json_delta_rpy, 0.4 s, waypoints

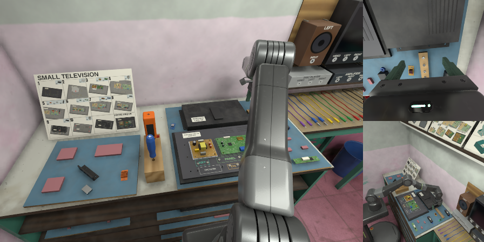R 697 -356 63, 0 0 -100, 100 -2 0, 99. Base. Camera -10 163 637, 74 -14 -66, -18 -98 0

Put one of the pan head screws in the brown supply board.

{"arm": {"position": {"x": -0.6, "y": 0.4, "z": -0.3}, "rotation": {"roll": 0.2, "pitch": 0.1, "yaw": 0.0}, "grip": 0.53}, "base": {"forward": -0.2, "left": 0.0, "turn_left": 0.0}}
